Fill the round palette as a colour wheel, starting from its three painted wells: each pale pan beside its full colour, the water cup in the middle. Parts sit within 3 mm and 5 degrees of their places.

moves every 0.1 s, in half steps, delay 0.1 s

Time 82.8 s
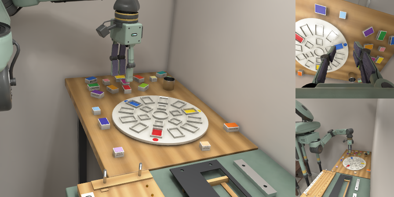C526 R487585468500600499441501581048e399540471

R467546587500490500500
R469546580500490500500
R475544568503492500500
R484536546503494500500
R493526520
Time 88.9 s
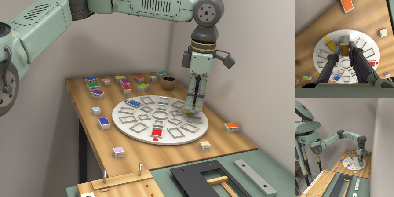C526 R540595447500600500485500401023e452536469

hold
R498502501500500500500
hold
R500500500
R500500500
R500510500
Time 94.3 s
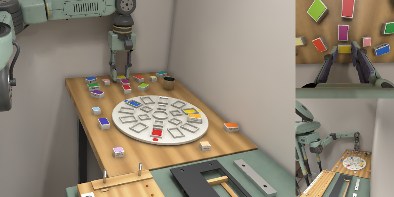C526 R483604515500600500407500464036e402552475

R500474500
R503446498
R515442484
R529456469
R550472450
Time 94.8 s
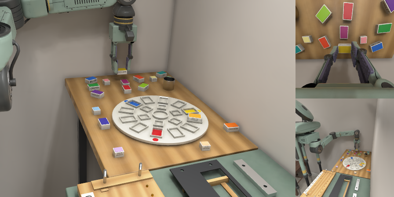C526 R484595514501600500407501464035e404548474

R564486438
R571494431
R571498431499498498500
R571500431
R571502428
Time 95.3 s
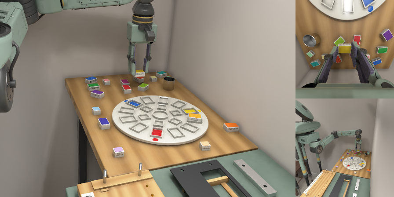C526 R501591497500600500407500463035e414544475

R569500429
R571500428497498500500
R569500429
R571500431
R571502431
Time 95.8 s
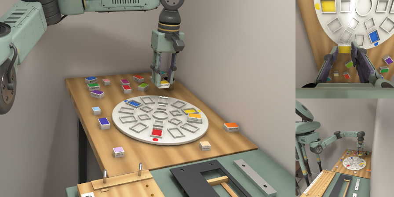C526 R520591478500600499407500462035e430543475

R569508432
R562516436
R550522450
R529520471499498498500
R510514490
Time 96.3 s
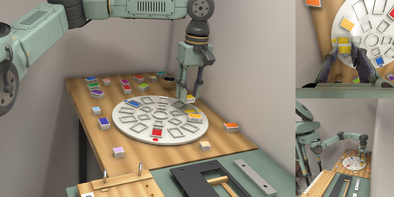C526 R538595460500600499407500462035e448543473

R502506499
hold
hold
R498510501
R498518501500502500500
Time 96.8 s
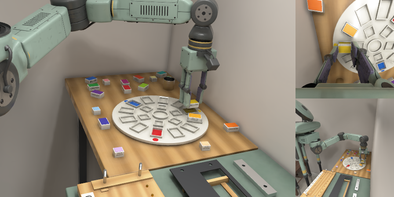C526 R539596459501600498408500461035e449544472

R500520500
R500516500
R500512500
R500508500
R500504500
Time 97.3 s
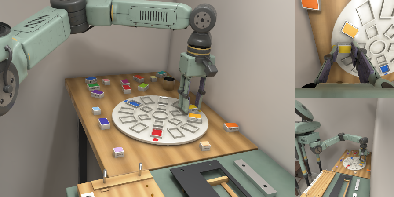C526 R539601459501600498407500462035e449546473

hold
hold
R500498500499500498510
R500498500499500498505
R500498500500500500500
hold
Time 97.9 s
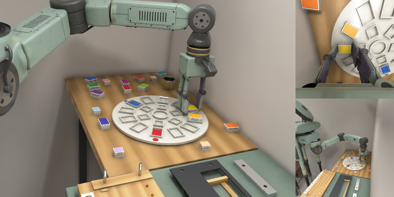C526 R539601459502600498407501462040e449546473

hold
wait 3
R498484501
R494468505
R474464519
R452474533500502500496
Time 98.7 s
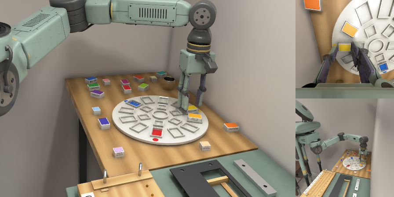C526 R538597460502600498407501462040e448545473

R434484546501504502500
R423492554501504502500
R418498558501504502500
R418500558500506500500
R420500557
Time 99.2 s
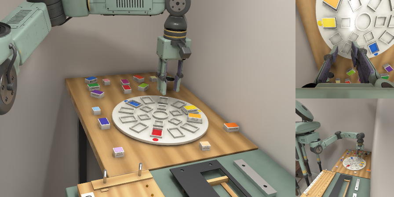C526 R520593472501600499406501465037e430543476

R420502557500504503500
R420504554502504503500
R422510555501504502500
R430518549501504502500
R444524539
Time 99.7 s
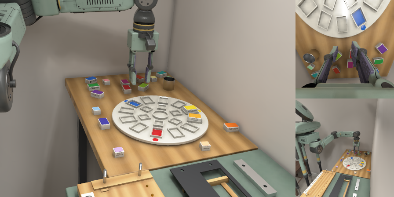C526 R498594488501600500405501469037e409546475

R467524522501502502500
R489518508
R498510501
hold
hold
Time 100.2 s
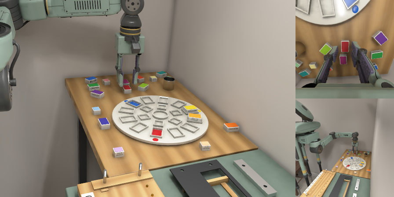C526 R490600493500600500404500471036e402549474

hold
R500510500
R500520500
R500522500
R500516500500500500484
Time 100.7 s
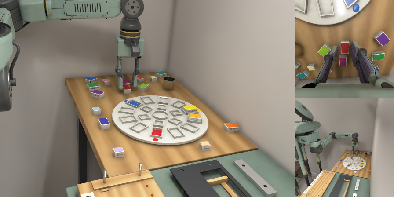C526 R490602493500600500404500470036e402550474

R499510498
hold
hold
hold
R501500502500500500494
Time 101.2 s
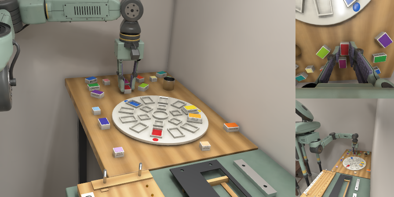C526 R490604493500600500404500470024e402551474

hold
R500500500
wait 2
R500474500
R502448496
R506442478500504500500
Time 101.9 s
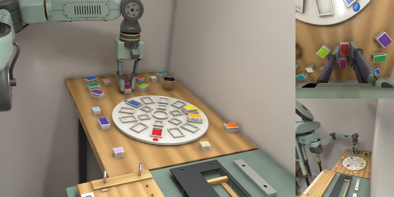C526 R490602493500600500404500470023e402550474

R514456458500508500500
R525474432498512501500
R532486412498516501500
R533496403500518500500
R534500401499518498500
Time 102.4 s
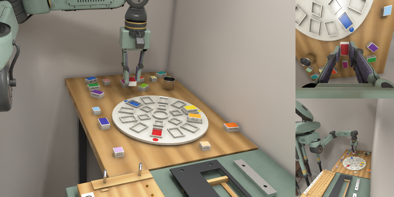C526 R495592479500600501402500479023e406544474

R535500399497518500500
R535500402497518500500
R536500401497518500500
R535500399497518500500
R535504402500518500500
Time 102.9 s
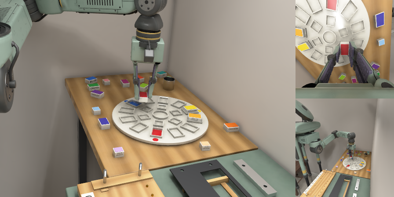C526 R504592452500600500400500496023e418542475

R533508403500518500500
R530514413497516500500
R523520431497514500500
R514520462499508498500
R507514485
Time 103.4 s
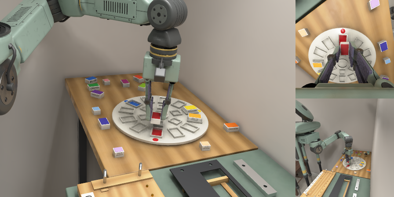C526 R513595428500600499401500512023e436540474

R500506497
hold
hold
hold
R500510500
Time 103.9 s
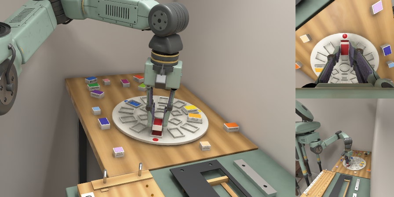C526 R513597426500600499401501513023e437541474

R500520500498500501500
R501520502
R501514502
R500512500
R500508500
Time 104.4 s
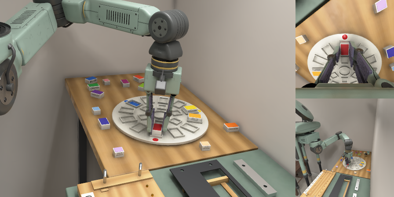C526 R514601426500600498401500513023e437543475

R500504500
hold
hold
R500500500
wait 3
R500500500500500500510
R500500500500500500505
hold
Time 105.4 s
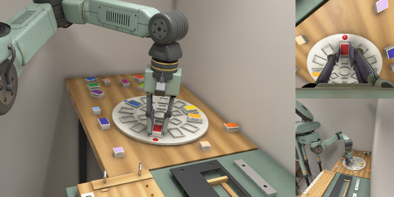C526 R514601426500600498401500513025e437543475

hold
hold
hold
R498482501
R495464506501498502500
R481460529501490502500
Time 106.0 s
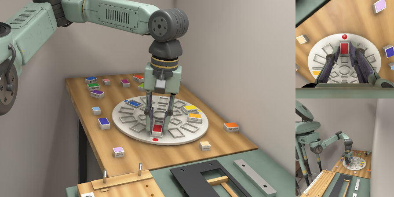C526 R513599426500600498401500513029e437543475

R466468552500482500520
R452482573500476500500
R443492582500472500500
R440496587500470500500
R441498586500470500500
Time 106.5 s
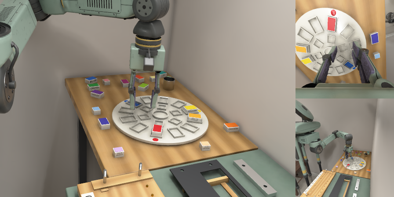C526 R502593443500600499400500492046e420541475

R441500588501470502500
R441502588501470502500
R441502588501470502500
R441500586503470500500
R440500587503470500500
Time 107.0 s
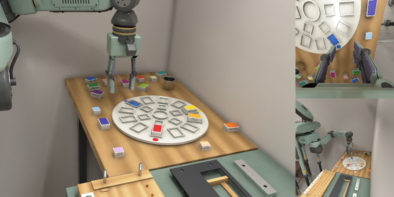C526 R486593467500600499406500465049e398544472

R439500590501470502500
R443500587501470502500
R441502586501470502500
R440504587503470500500
R445510583502472499500
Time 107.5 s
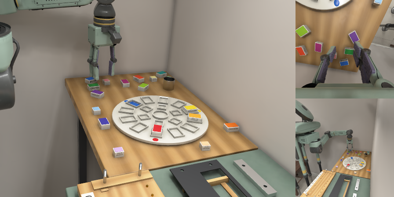C526 R469593491500600499421500439049e384546466

R451522576500474500500
R459530562501478502500
R478526534503488500500
R490520513
hold
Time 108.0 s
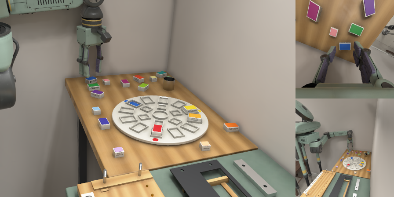C526 R458599507501600500433500426049e379549465

hold
R503500500
hold
hold
hold
R499510498
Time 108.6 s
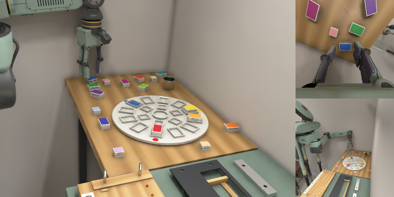C526 R459600507500600500433500426049e379550465

R496520498
R497522500
R500516500500498500484
R500510500
hold
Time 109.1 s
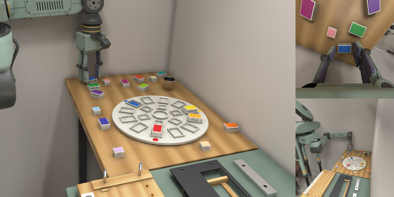C526 R458604507500600500433500425048e378552464

hold
R500500500
R500500500500500500494
hold
R500496500
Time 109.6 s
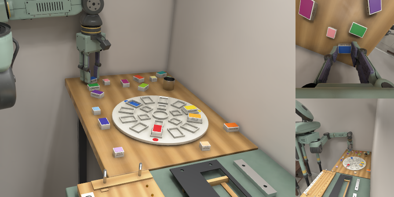C526 R458604507500600500434500425035e378552464

R500474500
R503450498500502500500
R512446486500514500500
R525458474498528501500
R541474458498544501500
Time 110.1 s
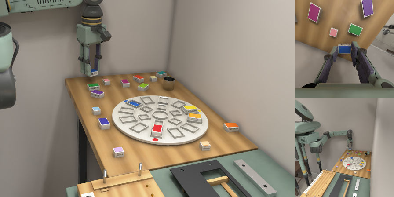C526 R459596505501600500431501428035e379548464

R551488445500556500500
R556496438500562500500
R558498437499564498500
R558500440499562498500
R558500440499562498500e540500518
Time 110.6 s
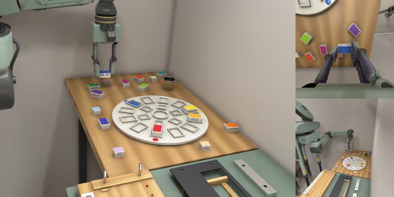C526 R473592491500600500404500472035e387547468

R558500437498564501500e541476512
R558500437498564501500e548472512
R558504437499564498500e551492515
R556508441499560498500
R551514445499556498500
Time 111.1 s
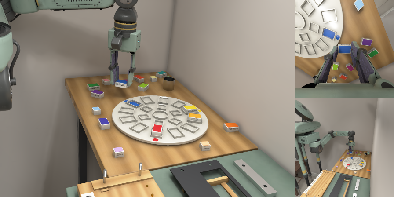C526 R488592474500600500405500531035e399544472

R541518458500544500500
R524518475500526500500
R508514491499510498500
hold
R500502500
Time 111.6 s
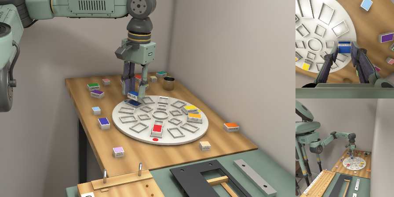C526 R497596465500600499421500561035e408547475

hold
hold
R500510500
R500518500
R500520500
R500516500501500502500
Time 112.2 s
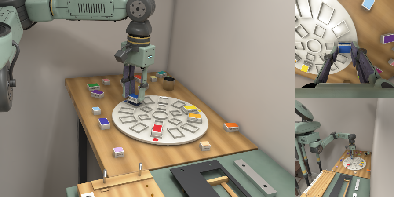C526 R497599465500600499421501561035e408548475

R500510500
R500506500
R500504500
hold
hold
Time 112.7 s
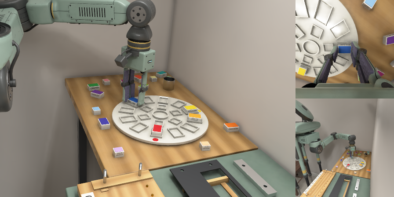C526 R497601465500600499421500561035e408549476

R500500500500500500510
R500498500500500500505
hold
hold
hold
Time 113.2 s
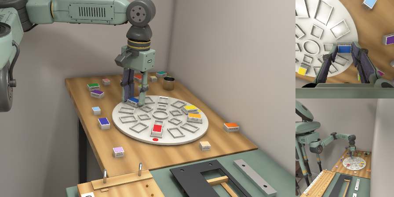C526 R497601465500600499421500561040e408549476

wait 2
R499484498
R495470494500502500500
R484468475500512500500
R471474454500524500508
R460484435500532500500
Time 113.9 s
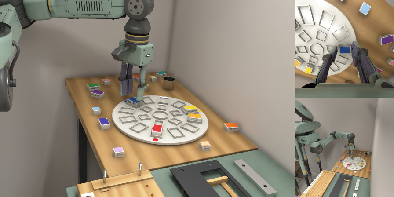C526 R495596461500600499425500566041e407547475

R453494426500536500500
R450502422500538500500
R451508424500538500500
R456518430498536501500
R466524443498528501500
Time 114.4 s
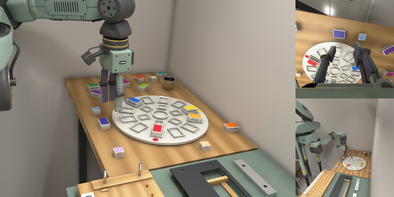C526 R482595441500600501451499587048e400549473

R481522467498516501500
R493516488498506501500
R498510497
hold
hold
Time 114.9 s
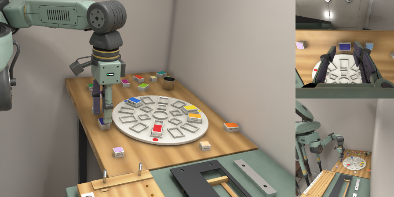C526 R478600434500600500461500592048e398552474

hold
R501510502
R501520502500502500500
R500520500
R500514500500500500484
R500510500
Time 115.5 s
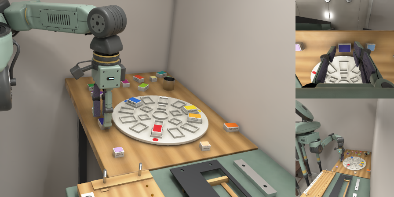C526 R479603435500600500462500592048e398554474

hold
hold
hold
R500500500500500500494
hold
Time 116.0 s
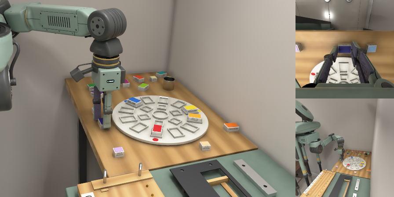C526 R479604435500600500461500592036e398555474

hold
R502474499
R503452500500498500500
R506450508500486500500
R513460518500472500500e498460494
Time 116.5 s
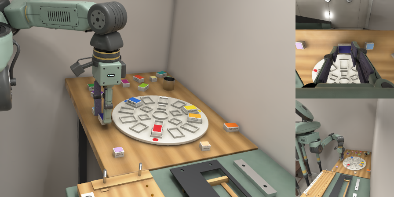C526 R479599435500600500461500592035e399552474

R520476527500456500500e502462493
R525488534500444500500
R529496539500436500500
R531500539500434500500
R531502539500436500500
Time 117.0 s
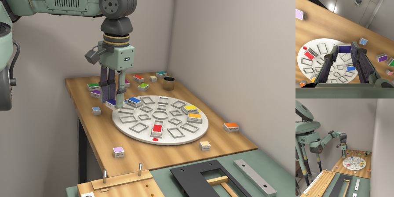C526 R485593442499600500425500566035e400543472

R530506540500436500500
R526512535500442500500
R520516527500454500500
R512514516500474500500
R505510506500490500500
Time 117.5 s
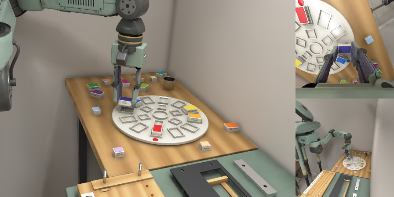C526 R492595452499600498402499517035e404539472

R501506502
hold
hold
R499510498
R499520498
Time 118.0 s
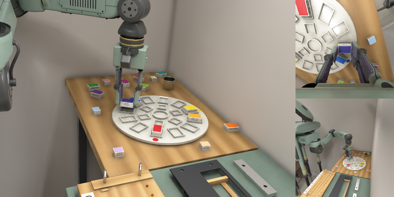C526 R493597453499600498401499513035e405539472

R500520500
R500514500
R500510500
R500508500
hold
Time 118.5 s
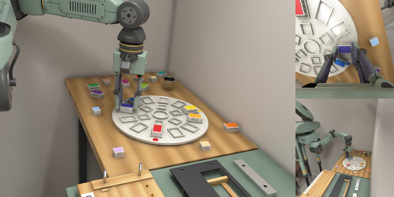C526 R493601453499600498401499513035e405541473

hold
R500500500499500498510
R500500500500500500505
hold
hold
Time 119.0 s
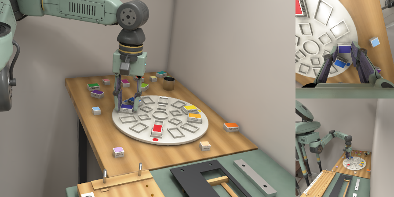C526 R492601453499600498401500513039e404541473

R500498500
hold
hold
hold
R498484501
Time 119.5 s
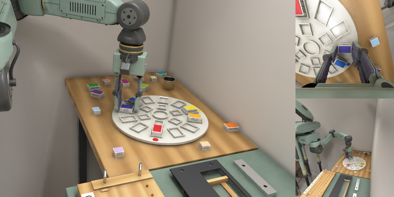C526 R493601453499600498401499513040e405541473

R495468506500498500500
R482466526500488500500
R466474548502480499508e453488483
R450484567502472499500e438490476
R443492574500466500500
